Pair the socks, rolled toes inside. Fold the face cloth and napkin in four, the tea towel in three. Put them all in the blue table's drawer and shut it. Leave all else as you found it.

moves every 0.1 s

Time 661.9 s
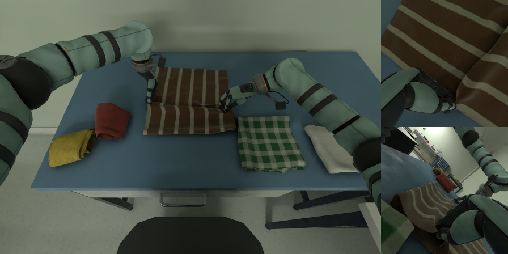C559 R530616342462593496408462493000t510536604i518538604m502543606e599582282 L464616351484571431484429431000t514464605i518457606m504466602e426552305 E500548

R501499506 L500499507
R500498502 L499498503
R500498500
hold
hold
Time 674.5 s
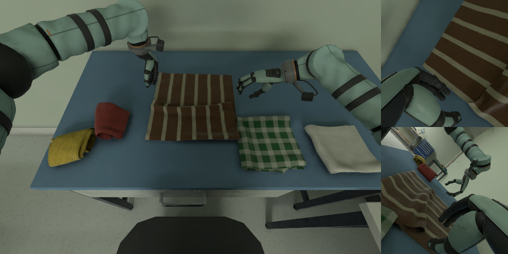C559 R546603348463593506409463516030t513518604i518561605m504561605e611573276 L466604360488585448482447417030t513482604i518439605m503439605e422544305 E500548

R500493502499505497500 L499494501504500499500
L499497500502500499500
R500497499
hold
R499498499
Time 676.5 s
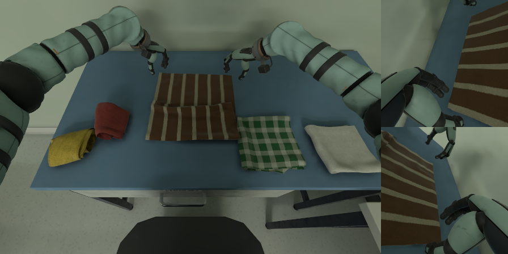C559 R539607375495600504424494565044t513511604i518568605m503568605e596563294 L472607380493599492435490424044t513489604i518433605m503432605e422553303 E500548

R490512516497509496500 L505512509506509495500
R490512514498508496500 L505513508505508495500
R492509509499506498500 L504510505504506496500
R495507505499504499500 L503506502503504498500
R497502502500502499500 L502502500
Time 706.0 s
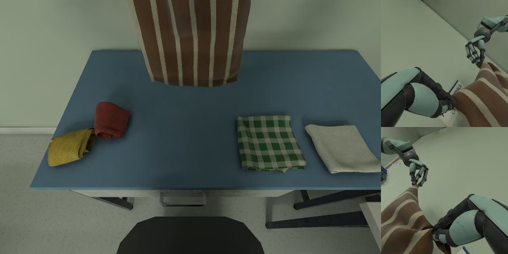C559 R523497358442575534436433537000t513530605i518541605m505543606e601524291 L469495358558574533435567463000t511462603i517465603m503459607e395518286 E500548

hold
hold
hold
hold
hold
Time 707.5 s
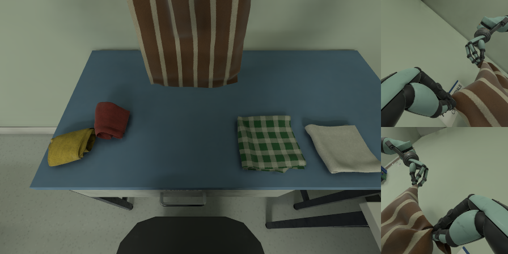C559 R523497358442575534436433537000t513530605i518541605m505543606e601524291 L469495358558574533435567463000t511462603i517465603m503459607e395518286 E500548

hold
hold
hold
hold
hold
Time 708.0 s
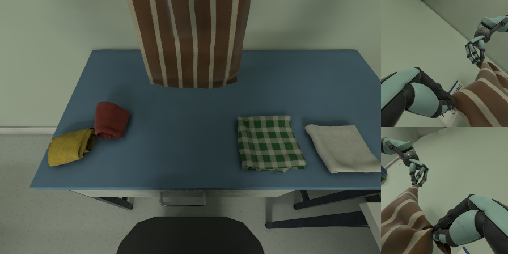C559 R523497358442575534436433537000t513530605i518541605m505543606e601524291 L469495358558574533435567463000t511462603i517465603m503459607e395518286 E500548

hold
hold
hold
hold
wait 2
R500499499 L500499498
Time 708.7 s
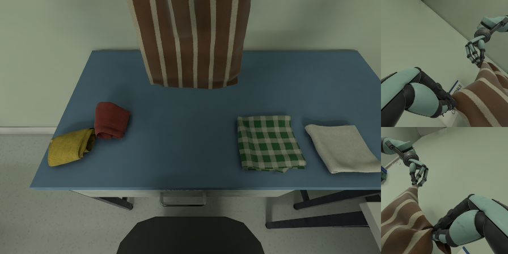C559 R523497358442575534436433537000t513530605i518541605m505543606e601524291 L469495358558574533435567463000t511462603i517465603m503459607e395518286 E500548

R499501498 L499500497
R497504497 L497502497
R496505496500499500500 L496504497500501500500
R495506496 L495504496
R495506496499499499500 L495504496499501501500
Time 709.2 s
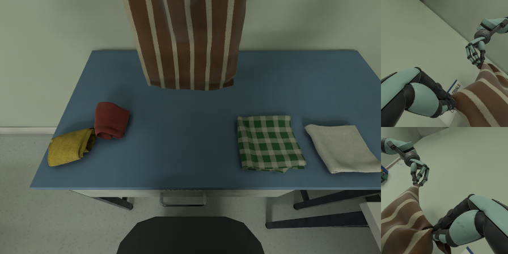C559 R521501357442575533435434537000t513530605i518541605m505543606e602525291 L467497357558575532435567464000t511462603i517465603m503459607e393520285 E500548

R495506497499499499500 L496505496499501501500
R495506496 L496505496
R496506496500499500500 L495504496500501500500
R496506496 L496503497
R497504497500499500500 L497502497500501501500
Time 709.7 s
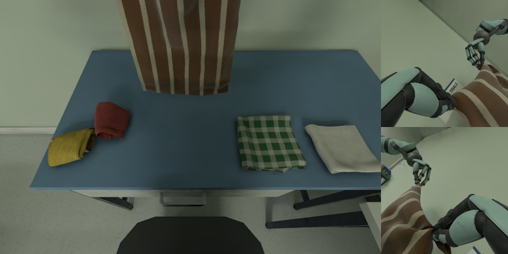C559 R518505355442575531434434536000t513530605i518541605m505543606e602527292 L464500356558575531434566464000t511462603i517465603m503459607e391522284 E500548

R498502498 L498502497500501501500
hold
R500499498
hold
hold
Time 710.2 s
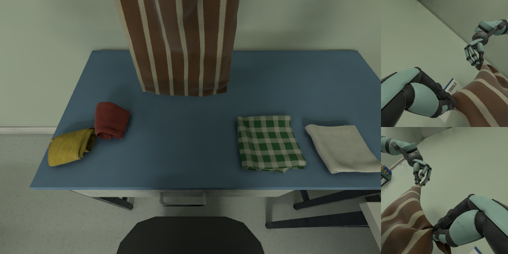C559 R518505355442576531434434536000t513530605i518541605m505543606e602527292 L464501356558576530433565465000t511462603i517465603m503459607e390522284 E500548

hold
hold
hold
hold
hold
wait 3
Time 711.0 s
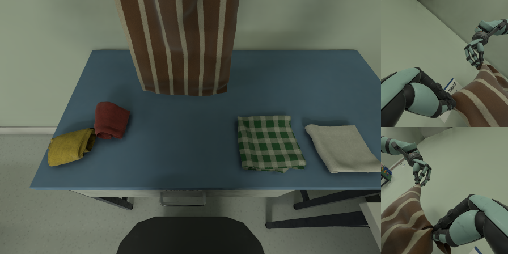C559 R518505355442576531434434536000t513530605i518541605m505543606e602527292 L464501356558576530433565465000t511462603i517465603m503459607e390522284 E500548

hold
hold
R500501497500499499500 L500501497
R500504494 L500505494500501500500
R500507491500499500500 L500509491500502501500
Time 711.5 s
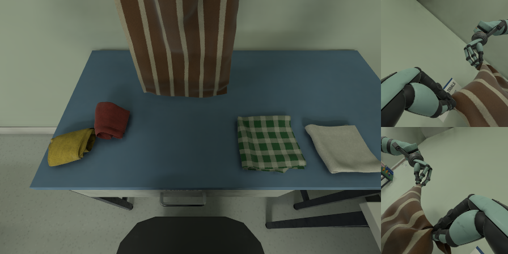C559 R518507354443576530433435536000t513530605i518541605m505543606e603528291 L464503354558576530433565465000t511462603i517465603m503459607e389523283 E500548

R501510489500498499500 L500511489500502501500
R501512487499497499500 L501513487499502501500
R500512486499497499500 L501514486499503501500
R500513486499497498500 L500514486499503502500
R501513485499497498500 L500514486499503502500
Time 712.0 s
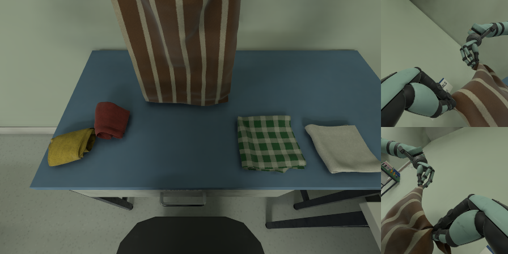C559 R518514348443578527430437533000t513530605i518541605m505543606e607532289 L464510348558577527430563467000t511462603i517465603m503458607e385527279 E500548

R501513484499498498500 L500513485499503502500
R500512484499498498500 L501512484499502502500e493500491
R500512484499497498500 L501512484499502502500e494500492
R501513484499497498500 L501512484499503503500
R501513485499497497500 L501513485499503503500
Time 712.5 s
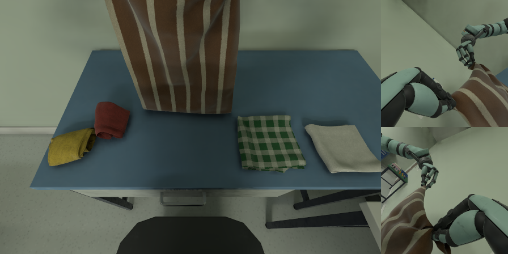C559 R518523339445580523426440531000t513530605i518541605m505543606e612534285 L464519339555580523426560470000t511462603i517465603m503458607e380528274 E500548

R501512485499497497500 L501512485499503502500
R500513484498498498500e505500494 L501513484499503502500
R500512484498498498500 L501512484499503503500
R501512484499497497500 L501511484499502503500
R501513485499497497500 L501513484498502502500
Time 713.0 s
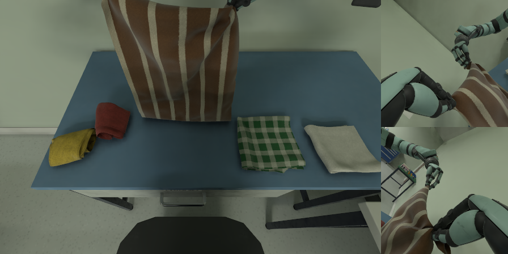C559 R518531331448583519422445529000t513530605i518541605m505542606e616536281 L465528332552583519422556472000t511462603i517465603m503458607e377530269 E500548

R500513485499497498500 L500513485499503502500
R500513484499497498500 L500513485499503503500
R500512484499497497500 L501512484499503503500
R501511484 L501511483499503502500
R501512484499498498500 L501512484499503502500
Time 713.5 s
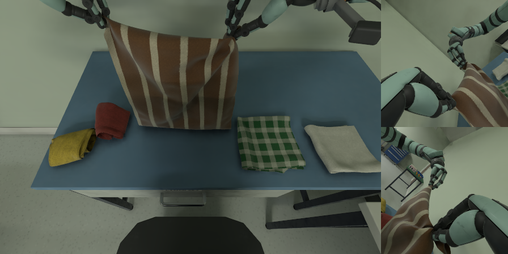C559 R518538324450585516419448526000t513530605i518541605m505542606e619538278 L465535324550585515419552475000t511462603i517465603m503458607e374530264 E500548

R500513484499497497500 L501513484499503503500
R500513485499497497500 L501513485499503503500
R500513485499497497500 L500513485499503503500
R500514485499497497500 L500513485499503503500
R501514486499497498500 L501514486499503503500
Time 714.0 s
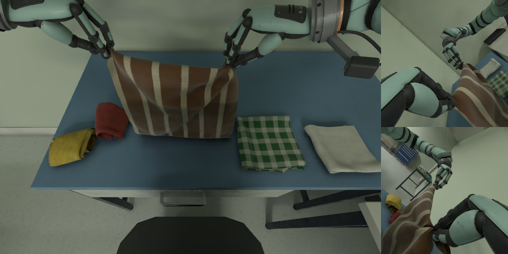C559 R519548315455588512415453523000t513530605i518541605m505542606e621539275 L465544315546588511414547479000t511462603i517465603m503458607e372531260 E500548

R501514488500497498500 L501514488
R501514489500497497500 L501514489500502502500
R500510492 L501511492499503503500
R500506495499498498500 L500506495
R501503497 L500502497
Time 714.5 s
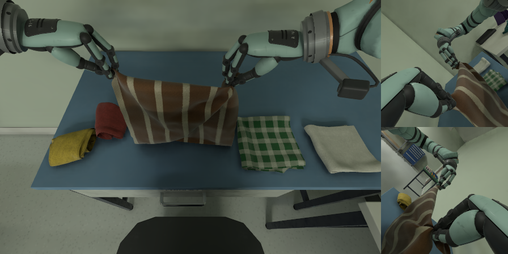C559 R519554311457590509412456519000t513530605i518541605m505542606e622541273 L465550311543590509412544481000t511462603i517465603m503458607e371532258 E500548

hold
L501499498
R500498498
hold
hold
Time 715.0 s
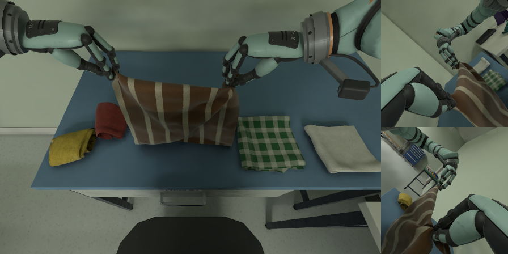C559 R519554311458590509412457519000t513530605i518541605m505542606e622541273 L465550311543590508412544481000t511462603i517465603m503458607e371532258 E500548

hold
hold
hold
hold
hold
R500499499500501500500 L500497502
